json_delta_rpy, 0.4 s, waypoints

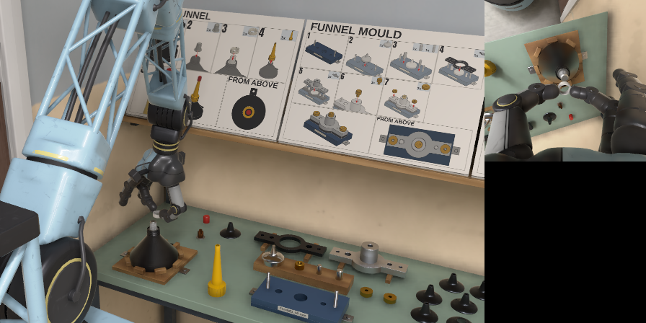R 670 235 956, 3 17 -99, 22 96 17, 17, tips 0 -22 158, 30 95 176, 0 18 160, -30 95 177. Camera -384 -530 1607, 83 42 -37, 46 -88 3

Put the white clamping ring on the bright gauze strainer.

{"arm": {"position": {"x": -12.2, "y": 5.6, "z": -2.7}, "grip": 0.01, "thumb": {"thumb_x": 0.0, "thumb_y": 4.9, "thumb_z": -2.3}, "index": {"index_x": 0.0, "index_y": -0.1, "index_z": 0.1}, "middle": {"middle_x": 0.0, "middle_y": -7.8, "middle_z": -3.8}, "ring": {"ring_x": 0.0, "ring_y": -0.1, "ring_z": 0.1}}}
